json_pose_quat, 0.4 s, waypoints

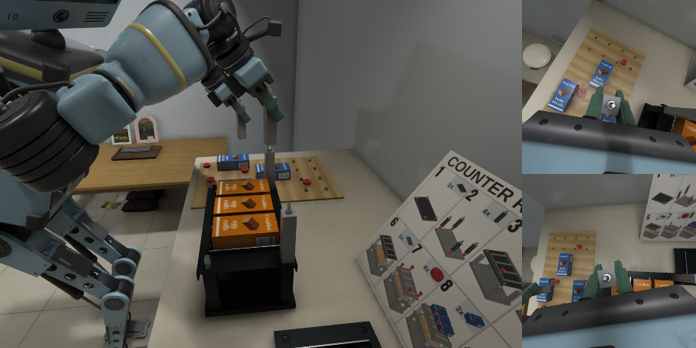R 628 -290 1142, 56 10 -82, 18 -98 0, 21. L 586 -52 1064, 56 11 -82, 18 -98 -1, 22. Base. Camera 516 -842 1307, 13 87 -48, 99 -15 -2
{"right": {"position": [0.628, -0.290, 1.142], "rotation": [0.028, -0.951, -0.084, -0.295], "gripper": 0.021}, "left": {"position": [0.586, -0.052, 1.064], "rotation": [0.030, -0.951, -0.083, -0.297], "gripper": 0.022}, "base": [0.000, 0.000, 0.000]}

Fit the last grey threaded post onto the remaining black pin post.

{"right": {"position": [0.628, -0.289, 1.142], "gripper": 0.000}, "left": {"position": [0.586, -0.052, 1.065], "gripper": 0.000}, "base": [-0.045, -0.051, -0.174]}
